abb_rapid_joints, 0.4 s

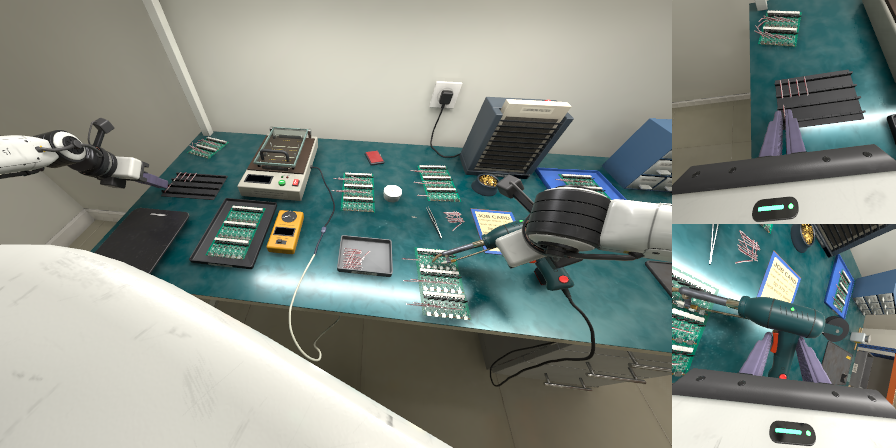R joints 104 28 -120 107 -124 80 -131, 562 -198 117, 56 -33 -76, 43 -67 60, 46. L joints 59 95 -90 68 -63 29 -18, 401 760 41, 53 21 -82, 37 -93 0, 7. Torso joints 305. Base. Head 27 50. Camera 139 35 520, 57 29 -76, 45 -89 0
T_ROB_R: MoveAbsJ [104.3,28.0,-119.5,107.3,-123.5,80.0,-131.3], vmax, fine, tool0;
T_ROB_R: g_MoveTo 45.6;
T_ROB_L: MoveAbsJ [59.2,95.5,-90.0,68.3,-63.5,28.9,-17.6], vmax, fine, tool0;
T_ROB_L: g_MoveTo 6.8;
Set_torso [305.2];
Set_base [0.0,0.0,0.0];
Set_head [27.0,49.9];

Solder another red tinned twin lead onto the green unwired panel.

T_ROB_R: MoveAbsJ [104.3,28.2,-119.5,107.6,-124.0,79.9,-130.9], vmax, fine, tool0;
T_ROB_R: g_MoveTo 37.4;
T_ROB_L: MoveAbsJ [58.8,92.2,-91.2,64.1,-59.5,28.1,-21.5], vmax, fine, tool0;
T_ROB_L: g_MoveTo 8.4;
Set_head [26.8,49.9];
